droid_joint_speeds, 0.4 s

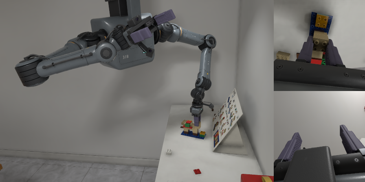R joints 69 68 -64 132 20 -60 85, 583 -264 807, 97 -3 23, 6 -93 -36, 94. L joints 41 70 -107 109 -30 -31 -45, 198 366 98, -1 -1 -100, 38 -93 0, 31. Torso joints 612. Base. Camera 1076 -701 848, -78 53 -34, 59 80 -10

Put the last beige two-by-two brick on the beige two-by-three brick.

[0.00, 0.00, 0.00, 0.00, 0.01, 0.00, -0.01, 0.00, 0.00, 0.01, 0.00, 0.01, -0.01, 0.00, 0.00, 0.55, 0.001, 0.000, 0.000, 0.000]
